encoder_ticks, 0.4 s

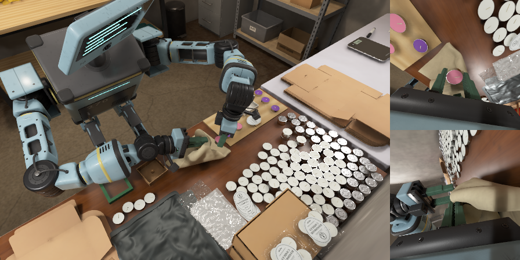R joints 116 15 -84 95 -120 20 -70, 569 176 106, 29 92 -25, -8 -24 -97, 3. L joints 137 42 -88 81 107 -94 86, 597 235 99, -7 -21 -98, 70 -71 10, 36. Torso joints 223. Base. Camera 988 -159 789, -53 38 -76, 60 80 -2
3367,2222,1095,3130,680,2270,1247,3,3609,2522,1044,2974,3271,977,3021,36,223,0,0,2048

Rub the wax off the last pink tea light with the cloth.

3367,2223,1095,3131,679,2270,1247,4,3607,2523,1047,2984,3266,977,2995,32,223,0,0,2048
